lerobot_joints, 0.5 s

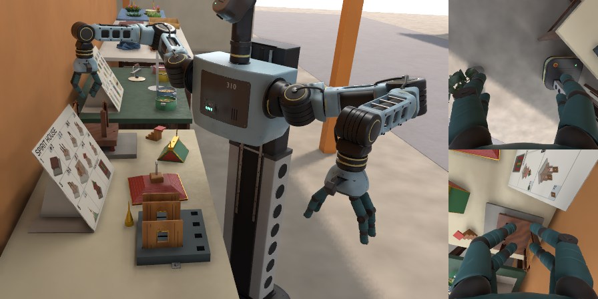R joints 66 127 -62 110 105 -93 10, 233 -567 1030, 0 -2 -100, 93 -38 0, 20, tips 19 -18 131, 19 18 131, -19 18 131, -19 -18 131. L joints 56 116 -53 114 -75 89 -87, 303 505 1007, 0 0 -100, 0 -100 0, 112, tips 19 66 131, 19 -66 131, -19 -66 131, -19 66 131. Torso joints 666. Base. Camera 1068 800 1500, -71 -58 -40, -65 75 6
{"right_j1.pos": 66.4, "right_j2.pos": 126.9, "right_j3.pos": -61.8, "right_j4.pos": 110.2, "right_j5.pos": 105.1, "right_j6.pos": -93.2, "right_j7.pos": 9.5, "right_grip.pos": 18, "right_thumb_x.pos": 18.6, "right_thumb_y.pos": -18.1, "right_thumb_z.pos": 130.9, "right_index_x.pos": 18.6, "right_index_y.pos": 17.9, "right_index_z.pos": 130.7, "right_middle_x.pos": -18.6, "right_middle_y.pos": 18.0, "right_middle_z.pos": 130.9, "right_ring_x.pos": -18.6, "right_ring_y.pos": -18.3, "right_ring_z.pos": 130.5, "left_j1.pos": 55.6, "left_j2.pos": 115.9, "left_j3.pos": -52.9, "left_j4.pos": 114.1, "left_j5.pos": -74.7, "left_j6.pos": 89.2, "left_j7.pos": -87.2, "left_grip.pos": 100, "left_thumb_x.pos": 18.6, "left_thumb_y.pos": 66.1, "left_thumb_z.pos": 131.0, "left_index_x.pos": 18.6, "left_index_y.pos": -66.2, "left_index_z.pos": 131.0, "left_middle_x.pos": -18.6, "left_middle_y.pos": -66.2, "left_middle_z.pos": 131.0, "left_ring_x.pos": -18.6, "left_ring_y.pos": 66.2, "left_ring_z.pos": 131.0, "t1.pos": 666.3, "forward.pos": 0.0, "left.pos": 0.0, "turn_left.pos": 0.0}

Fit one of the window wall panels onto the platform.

{"right_j1.pos": 64.3, "right_j2.pos": 111.9, "right_j3.pos": -48.2, "right_j4.pos": 131.2, "right_j5.pos": 108.9, "right_j6.pos": -97.0, "right_j7.pos": 24.0, "right_grip.pos": 18, "right_thumb_x.pos": 18.6, "right_thumb_y.pos": -18.7, "right_thumb_z.pos": 130.5, "right_index_x.pos": 18.6, "right_index_y.pos": 18.1, "right_index_z.pos": 130.8, "right_middle_x.pos": -18.6, "right_middle_y.pos": 18.2, "right_middle_z.pos": 130.9, "right_ring_x.pos": -18.6, "right_ring_y.pos": -18.4, "right_ring_z.pos": 130.4, "left_j1.pos": 55.6, "left_j2.pos": 115.9, "left_j3.pos": -52.9, "left_j4.pos": 114.1, "left_j5.pos": -74.7, "left_j6.pos": 89.1, "left_j7.pos": -87.2, "left_grip.pos": 100, "left_thumb_x.pos": 18.6, "left_thumb_y.pos": 66.1, "left_thumb_z.pos": 131.0, "left_index_x.pos": 18.6, "left_index_y.pos": -66.2, "left_index_z.pos": 131.0, "left_middle_x.pos": -18.6, "left_middle_y.pos": -66.2, "left_middle_z.pos": 131.0, "left_ring_x.pos": -18.6, "left_ring_y.pos": 66.2, "left_ring_z.pos": 131.0, "t1.pos": 666.6, "forward.pos": 0.0, "left.pos": 0.0, "turn_left.pos": 0.0}
